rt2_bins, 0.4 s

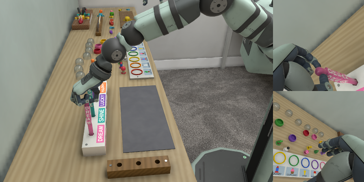R 546 -265 331, 0 0 -100, 97 -26 0, 81, tips 13 -10 103, 18 89 104, 3 90 105, -11 90 102. L 649 398 166, 0 0 -100, -87 -50 0, 7, tips 15 -25 90, 15 -52 91, 5 -36 61, -8 -34 54. Base. Camera 361 940 600, 19 -82 -54, -98 -22 -1

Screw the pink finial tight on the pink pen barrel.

0 128 128 128 128 128 128 0 128 128 128 128 128 128 128 128 128 128 128 128 128 128 128 128 128 128 255 127 125 127 129 132 127 128 128 128 128 128 128 128 128 128
